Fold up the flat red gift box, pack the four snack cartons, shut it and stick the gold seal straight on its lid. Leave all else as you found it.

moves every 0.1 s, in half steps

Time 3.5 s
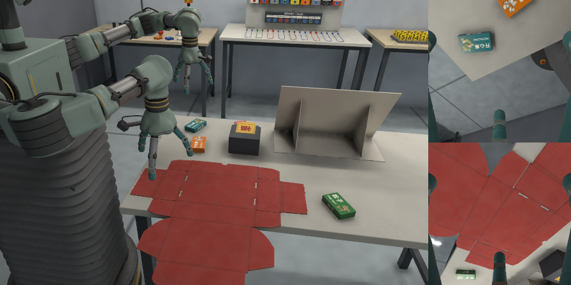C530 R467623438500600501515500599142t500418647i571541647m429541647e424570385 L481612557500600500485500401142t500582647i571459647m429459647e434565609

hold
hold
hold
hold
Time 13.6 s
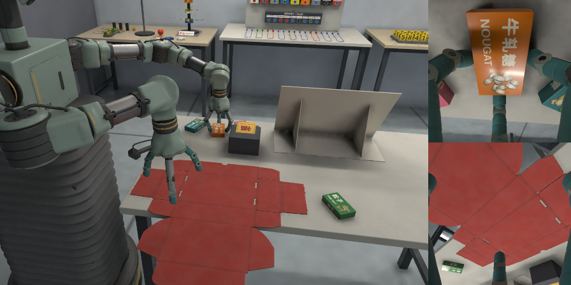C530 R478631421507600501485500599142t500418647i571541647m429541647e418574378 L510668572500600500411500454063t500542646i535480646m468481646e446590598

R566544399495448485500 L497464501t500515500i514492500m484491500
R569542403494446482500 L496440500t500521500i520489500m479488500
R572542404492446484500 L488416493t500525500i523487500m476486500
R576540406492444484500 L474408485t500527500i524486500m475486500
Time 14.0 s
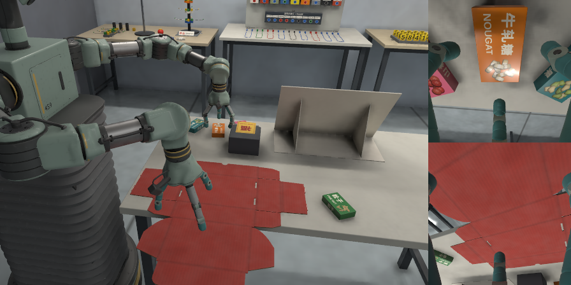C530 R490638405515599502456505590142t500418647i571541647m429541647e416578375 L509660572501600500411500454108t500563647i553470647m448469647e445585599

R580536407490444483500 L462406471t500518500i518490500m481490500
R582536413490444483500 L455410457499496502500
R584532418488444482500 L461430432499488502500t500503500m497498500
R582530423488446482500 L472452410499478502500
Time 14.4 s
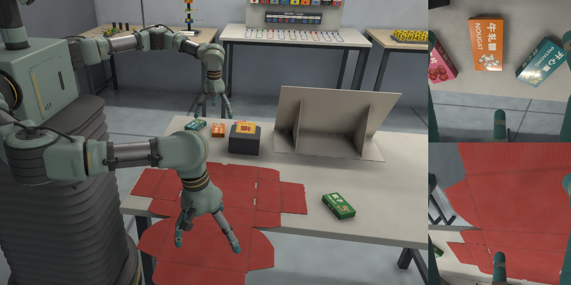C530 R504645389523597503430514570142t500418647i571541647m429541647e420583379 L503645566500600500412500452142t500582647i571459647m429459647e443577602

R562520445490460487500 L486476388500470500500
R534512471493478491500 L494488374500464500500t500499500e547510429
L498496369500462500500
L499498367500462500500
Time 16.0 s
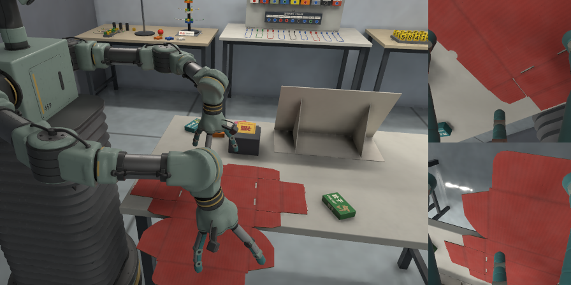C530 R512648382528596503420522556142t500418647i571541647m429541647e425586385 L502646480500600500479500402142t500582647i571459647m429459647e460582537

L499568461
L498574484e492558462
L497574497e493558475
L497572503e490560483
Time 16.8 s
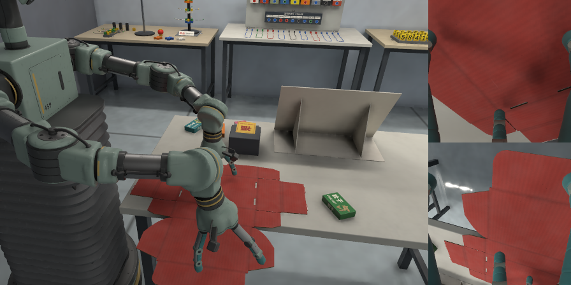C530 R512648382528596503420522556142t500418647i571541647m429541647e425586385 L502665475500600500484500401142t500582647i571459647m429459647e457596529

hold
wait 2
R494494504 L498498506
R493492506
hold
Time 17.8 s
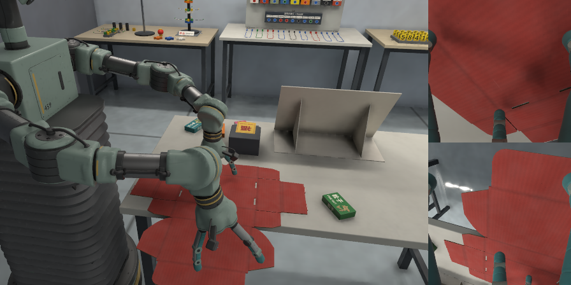C530 R512648382528596503420522556142t500418647i571541647m429541647e424585384 L503665475500600500484500401142t500582647i571459647m429459647e458596530

Rt500502500i497498500m497502498
R497496503t500504500i494496501m485509490
Rt500523507i479488506m481511488
Rt500531507i479488505m481511487
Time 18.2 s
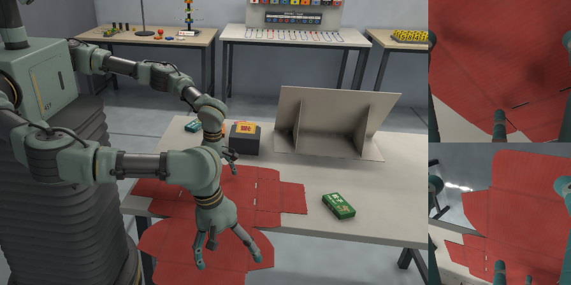C530 R512648382528596503420522556142t500431650i560534650m415549638e424585384 L503665475500600500484500401142t500582647i571459647m429459647e458596530

Rt500531505i479488503m484509486
Rt500536499i479488501
Rt500537494i479488499
Rt500535490i479488497
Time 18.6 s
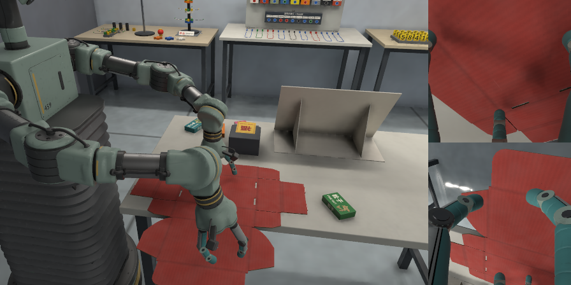C530 R512648382528596503420522556100t500476650i534520652m404555628e424585384 L503665475500600500484500401142t500582647i571459647m429459647e458596530

Rt500533485i480488496
Rt500531480i480489494
Rt500528475i481489492
Rt500523472i482490491
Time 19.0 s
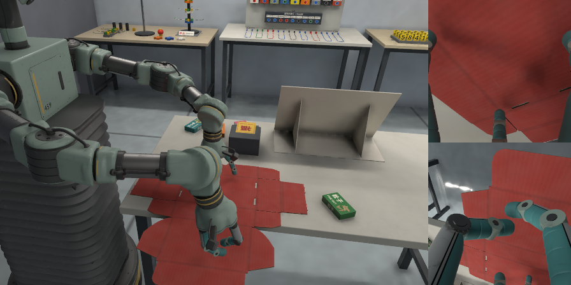C530 R512648382528596503420522556076t500514626i511506645m404555628e424585384 L503665475500600500484500401142t500582647i571459647m429459647e458596530

Rt500518476i483490489
Rt500512485i484491487
Rt500506492i485491486 L495502502
Rt500502494i486492485 L492512503
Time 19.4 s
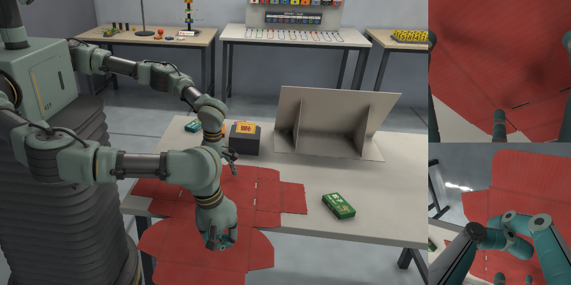C530 R512648382528596503420522556081t500529607i494497632m404555628e424585384 L503665475500600500484500401142t500582647i571459647m429459647e458596530

Rt500500496i487493485 L492520503
Rt500499496i490495486 L492522503
Rt500499496i492495487 L495520502
Ri492496487 L496520500
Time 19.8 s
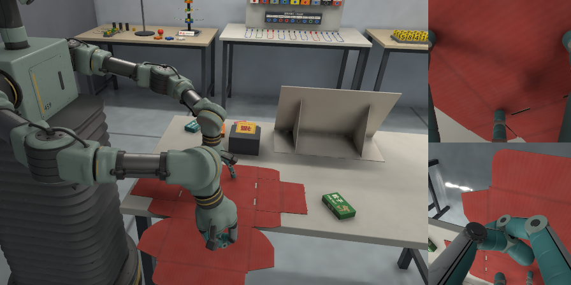C530 R512648382528596503420522556085t500528601i489493624m404555628e424585384 L502669475500600500484500401142t500582647i572459647m429459647e457598530

Ri492496487 L497518503
Ri493496487 Li499500500
Rt500500501i493496487 Lt500501500
Ri493497487 Lm501501501
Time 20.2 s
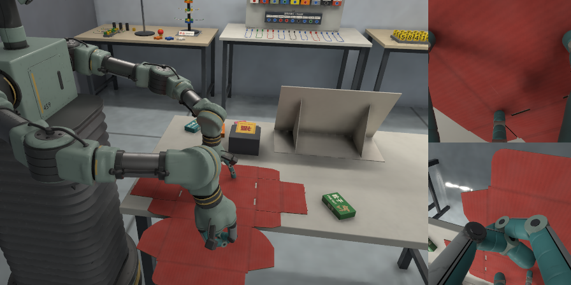C530 R511647382528596503420522556086t500528598i488492619m404555628e424585385 L502669475500600499483499401142t500582647i571458646m428458646e457598529

Rt500500503i493497487
Ri493497487 Li499501500m502502501
Rt500500504i494497487 Lt500500499 B499500500
Rt500500504i494497486 B490500500
Lt500500499 B476499500
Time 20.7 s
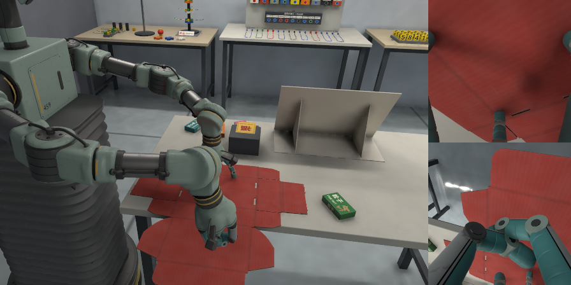C530 R511648383528596503420522556087t500529599i487493616m404555628e423585385 L502669475500600500483500401142t500582646i572458646m428458646e456598529

Ri494496486 Li498502501m502502501 B464499500
Li496502502m502503501 B463499500
Ri494496486 Lt500497502i494502503 B472499499
Li494502503m501504502
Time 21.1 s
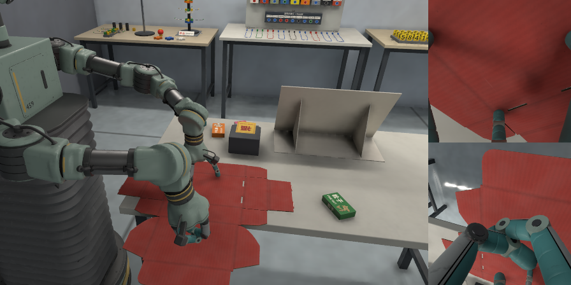C530 R497646384529596503420522556087t500530597i488493615m404555628e409585386 L488669477500600500483500401142t500584645i573459645m430458646e442599531

L509518499500498500500m500503501
Lt500498501m500503501
L505516504
Ri494496486 Li499503501m503503502
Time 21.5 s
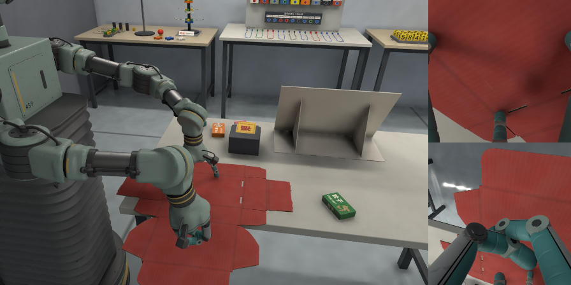C530 R497648384528596503420521556087t500530598i487493614m404555628e410586387 L488669476501600500484500401142t500584646i569458647m427459646e442598530

Lt500496501m504503502
Ri494496486 Lt500496502i500503501
Lt500495502m504503502
Rt500498505 Lm504503502
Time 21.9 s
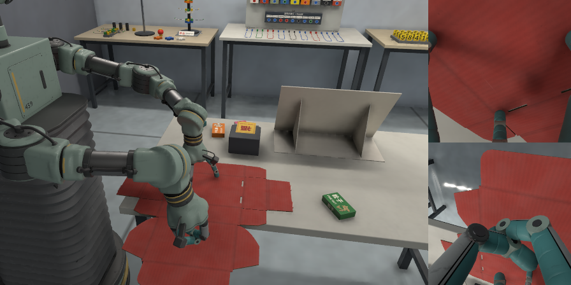C530 R496647384528596503420522556087t500530596i487494614m404555628e409585386 L487669476500600500484501401142t500584646i571459647m428459646e442598530

Rt500498505 Lt500494502
hold
Rt500498506 Li499502501m504503502
L498498504t500493503
L498500504
Ri494496486 L497502503t500493503m504503502
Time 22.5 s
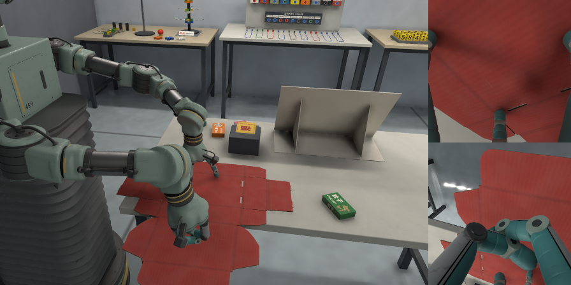C530 R497648384528596503420522556087t500530597i487493614m404555628e409585386 L487669476500600500484500401142t500582647i571460647m429460647e442598530

L483504495500492500500i499501501
Rt500498505 L462504486501480498500m503502502
L444504479500472500500t500496501
L433506474500470500500
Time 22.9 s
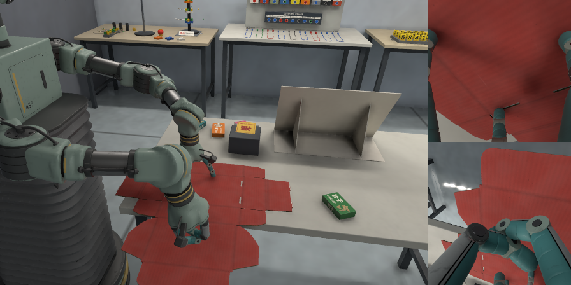C530 R497647384528596503420522556087t500530596i487494614m404555628e409585386 L483669475501600500493500400142t500578648i571460648m431459648e443598532

Rt500498506 L429506473502470501500t500500499i499500500
L429506473502468501500m500502500
Rt500499507 L431506473502468501500t500502499i499500499m499502499
L432506472500468500500t500502499i499499499m498502499
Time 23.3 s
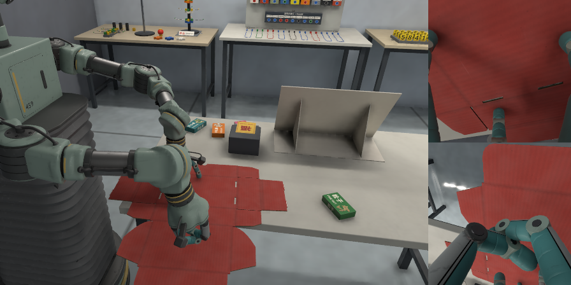C530 R497647384528596503420522556087t500530596i487494613m404555628e409585386 L473669470500600500511500401142t500579647i571460647m432459648e443600533

L432504472500468500500t500502500
Rt500498505 L431504473500466500500t500502500m498502500
Rt500497505 L433504474500464500500m498502500
L432504476500462500500t500501500
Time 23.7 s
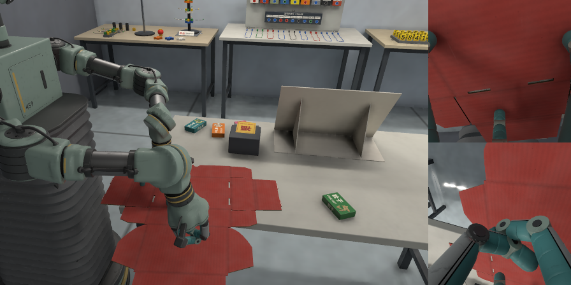C530 R497648384528596503420522556088t500531596i487494614m404555628e409585386 L463669466500600500527500404142t500582647i571459646m430459647e442602532

Rt500498506 L432504481500458500500e491530485
L432502487500454500500i500500501m499501500
L437502495502450501500
Rt500498506 L442502504500448500500
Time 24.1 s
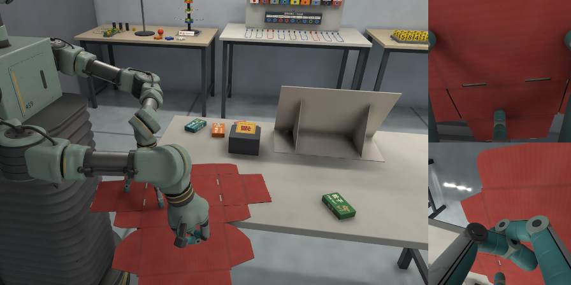C530 R497647384528596503420522556088t500530597i487494613m404555628e409585386 L453669462500600500549500413142t500583646i571459646m429459647e441606532

L460502507500460500500t500498501
Rt500498505 L475502507500476500500i498500501
Lt500497501i497500501
hold
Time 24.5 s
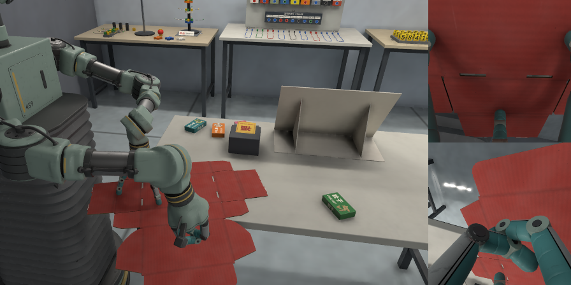C530 R497648384528596503420522556088t500530595i487494614m404555628e409585386 L447669463500600500566500425142t500583646i572459646m429460647e440608533

Rt500498506 Lt500497501
Lt500497501m499500500
Rt500498507 L497498503i497500501
L497486503t500497501
L506478507500506500500t500497501
L526476515500522500500i498500500m500499500
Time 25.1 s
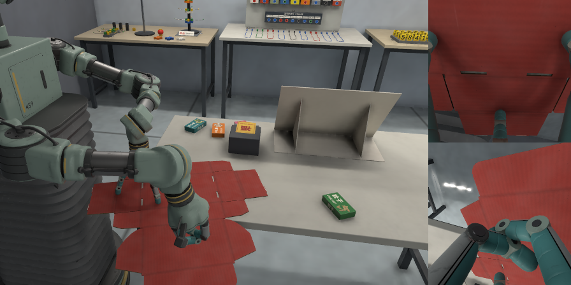C530 R497648384528596503420522556088t500530596i487494614m404555628e409585386 L447668463500600500566500425142t500580647i570459647m428460647e441607533

Rt500498505 L546480524500538500500t500501500i501500500m501499500
L563488531498552499500i502500499
Rt500498506 L570494534498558499500t500502499m501500500
L574498535498562499500
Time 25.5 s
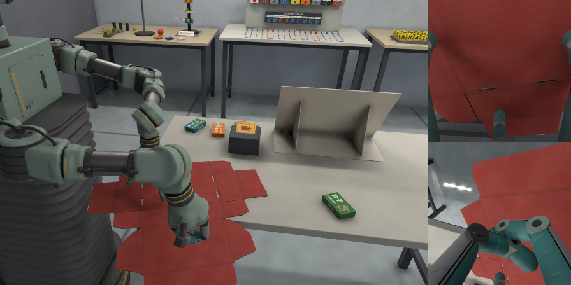C530 R497648384528596503420522556088t500530596i487494613m404555628e409585386 L456666467500600500544500410142t500581647i571459647m429459647e443602536

Rt500498507 L567502532500556500500
L548510524500542500500
L528518516500526500500
L512522507
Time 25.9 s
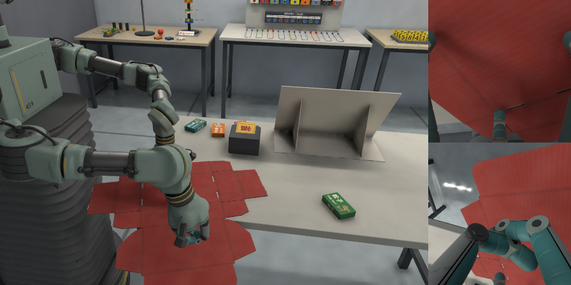C530 R497648384528596503420522556088t500530596i487494614m404555628e409585386 L466667471500600500519500402142t500582646i571459646m429459647e443600538

Rt500498505 L503524503
L499522502
Rt500498506 L491522501501496498500e493528491
L477524493500486500500e492528492
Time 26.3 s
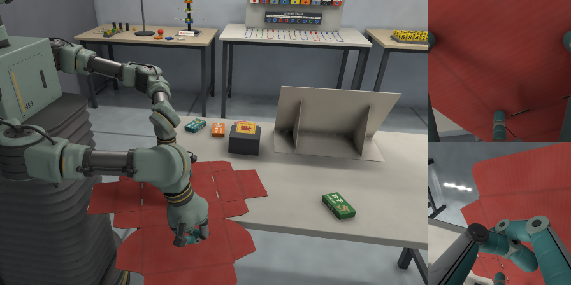C530 R496647384528596503420522556088t500530595i487494613m404555628e409585386 L467669471500600500517500401142t500582646i571458646m428458646e443601537

Rt500498507 L460522486500476500500e491534490
L446522480500468500500i498501501e492530488
L436522476502464501500m501505501e489534485
L435522479503460499500t500499501i494501503m501506502
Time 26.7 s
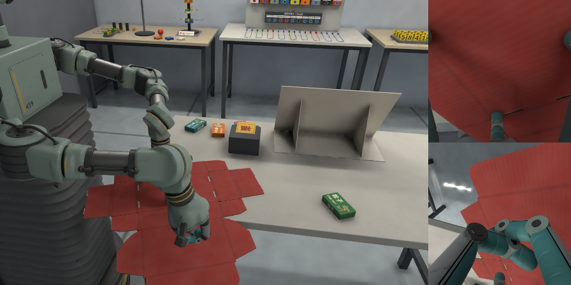C530 R497648384528596503420522556088t500530597i487493613m404555628e409585386 L461669468500600499531499405142t500583646i576459645m429454645e442604536

L438520483503456499500i492500503m501507502
Rt500498505 L444522490503454499500
Rt500497505 L449522492501452498500i490500503m500508502
Rt500497506 L456522497503450499500t500497502i490500504m500509503
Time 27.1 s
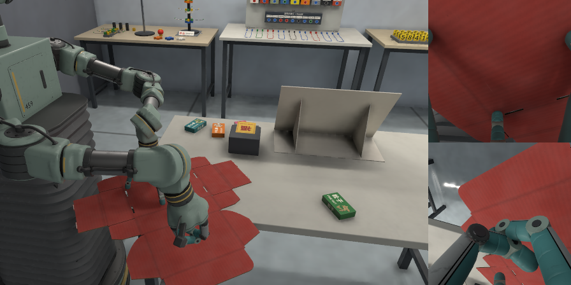C530 R497647384528596503420522556088t500530595i487494613m404555628e409585386 L452669465500600499552499415142t500584646i575460645m429455646e441607535

L461522501502450501500i489500504m500510503
Rt500498507 L465522507502448501500t500496501i489500504m501511502
L469522513500448500500t500496501i488500504m501511502e494526510
L471522518500448500500t500495502i488499504e496520514
